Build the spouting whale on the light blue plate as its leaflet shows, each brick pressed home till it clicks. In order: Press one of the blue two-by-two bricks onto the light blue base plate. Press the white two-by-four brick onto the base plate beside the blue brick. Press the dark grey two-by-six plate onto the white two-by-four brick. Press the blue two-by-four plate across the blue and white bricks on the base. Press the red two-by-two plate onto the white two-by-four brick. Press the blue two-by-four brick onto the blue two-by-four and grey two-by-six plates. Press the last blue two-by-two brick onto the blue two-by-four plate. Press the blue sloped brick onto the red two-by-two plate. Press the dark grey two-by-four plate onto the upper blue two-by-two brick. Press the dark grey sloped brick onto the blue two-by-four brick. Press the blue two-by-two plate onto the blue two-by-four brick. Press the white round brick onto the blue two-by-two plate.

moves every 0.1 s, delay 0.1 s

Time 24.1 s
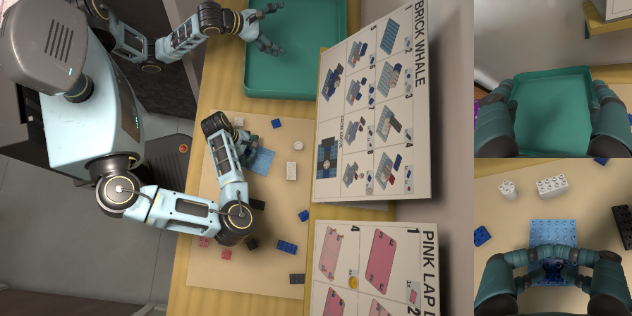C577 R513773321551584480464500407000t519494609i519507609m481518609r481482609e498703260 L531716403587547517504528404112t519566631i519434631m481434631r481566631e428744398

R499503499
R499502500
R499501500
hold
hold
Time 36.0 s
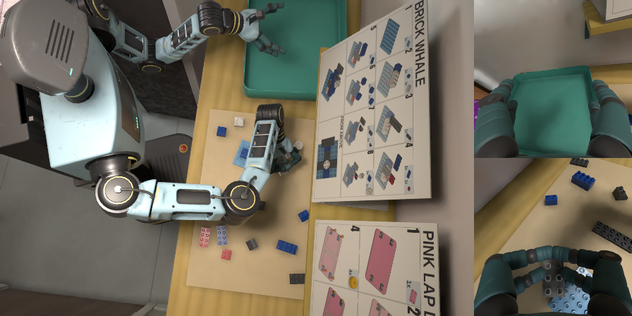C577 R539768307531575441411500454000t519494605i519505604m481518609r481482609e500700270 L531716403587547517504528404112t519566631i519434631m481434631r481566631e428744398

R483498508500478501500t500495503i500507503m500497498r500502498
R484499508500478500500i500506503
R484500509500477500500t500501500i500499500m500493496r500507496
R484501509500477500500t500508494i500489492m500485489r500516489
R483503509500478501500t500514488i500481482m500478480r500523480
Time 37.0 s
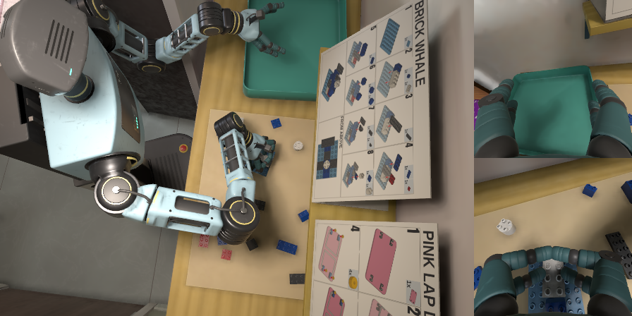C577 R526770315560575472459499409000t519494604i519505603m481518609r481482609e500697261 L531716403587547517504528404112t519566631i519434631m481434631r481566631e428744398

R497505501t500495504i500507505m500498499r500503499
Ri500506504
Rt500501500i500501500m500493496r500507496
Rt500508494i500489491m500484489r500516489
Rt500514488i500481482m500477480r500522480
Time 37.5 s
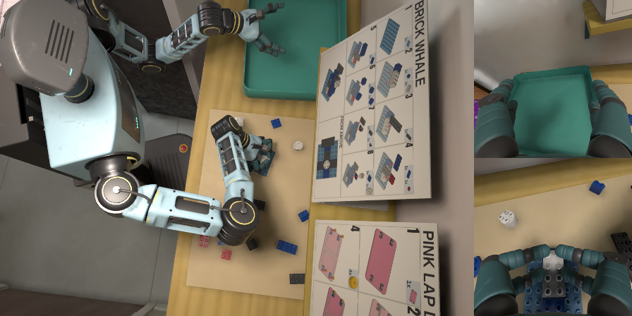C577 R525772316561575475462499407004t519490608i519510607m481518609r481482609e500698261 L531716403587547517504528404112t519566631i519434631m481434631r481566631e429744398

Ri500483484m500477479r500523479
Rt500507495i500490492m500480483r500520483
Rt500503498i500495497m500483488r500516488
Rt500501500i500499500m500488492r500512492
Rt500497502i500503502m500492496r500507496
Rt500495503i500507504m500497498r500503498
hold
Rt500501499i500499499m500492495r500508495
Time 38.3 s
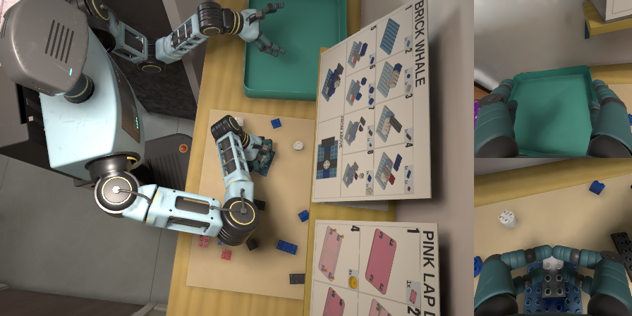C577 R525772316561575474462499407000t519492607i519507605m481518609r481482609e500698261 L531716403587547517504528404112t519566631i519434631m481434631r481566631e428744398

Rt500509493i500488490m500484488r500516488
Rt500514487i500481481m500477479r500523479
Rt500511491i500484486
R498500501t500506496i500491494m500480484r500520484
R496502502501500501500t500503498i500495497m500484488r500516488
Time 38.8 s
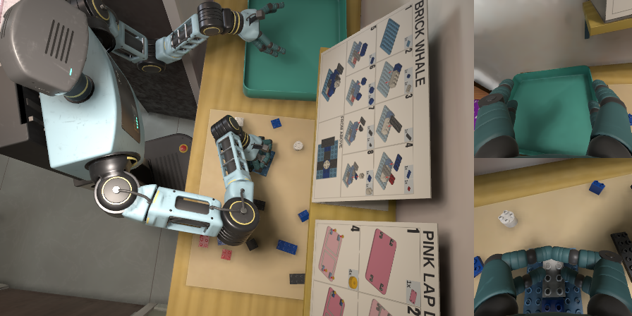C577 R525772316561575474462499407000t519495604i519504602m481518609r481482609e500698261 L531716403587547517504528404112t519566631i519434631m481434631r481566631e428744398

R495504503t500500501i500499500m500488492r500512492
R496505502t500497502i500504502m500493496r500507496
R497505501t500495503i500507504m500497498r500502498
hold
R499502500t500502498i500498498m500490494r500510494
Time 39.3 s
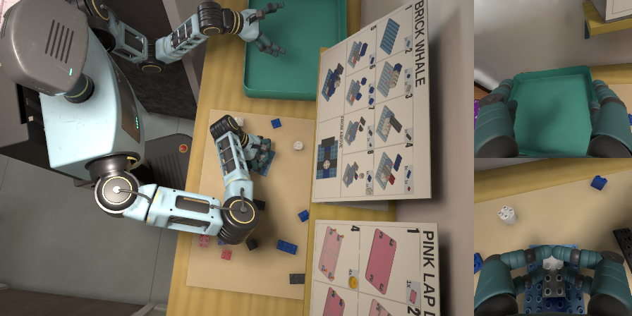C577 R524774317560576475462500407000t519491607i519507605m481518609r481482609e499699262 L531716403587547517504528404112t519566631i519434631m481434631r481566631e429744398

Rt500510492i500487489m500482486r500518486
Rt500514488i500481482m500477479r500523479
Rt500510492i500486488m500478480r500522480
Rt500505497i500492495m500481485r500519485
Rt500502499i500496498m500485489r500515489
Rt500499501i500500501m500489493r500511493
Rt500496503i500505503m500494497r500506497
Rt500495503i500507504m500498499r500503499
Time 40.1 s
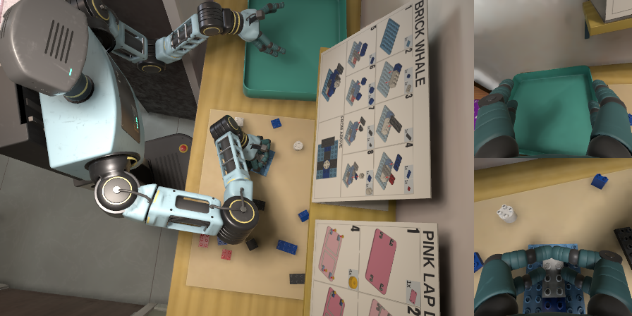C577 R524774317560576475462500407000t519493605i519505604m481518609r481482609e499699262 L531716403587547517504528404112t519566631i519434631m481434631r481566631e429744398

hold
Rt500503497i500496497m500490493r500511493
Rt500511492i500486488m500481486r500519486
Rt500514488i500481482m500477479r500523479
Rt500510493i500486488m500477480r500523480
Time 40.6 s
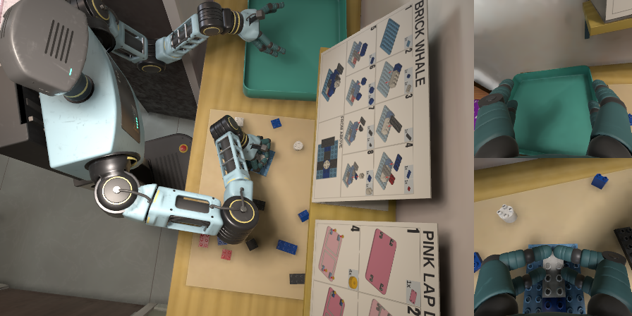C577 R524774317560576475462500407000t519493605i519506604m481518609r481482609e499699262 L531716403587547517504528404112t519566631i519434631m481434631r481566631e429744398

Rt500505496i500492493m500480484r500519484
Rt500502499i500496498m500484489r500516489
R499502499t500499501i500500501m500488493r500511493
R499505499t500496502i500505503m500493496r500506496
R499508499t500495503i500508504m500497499r500502499
R499510500
R499511500t500502499i500498498m500491495r500509495
R500511500t500510492i500487489m500483488r500517488
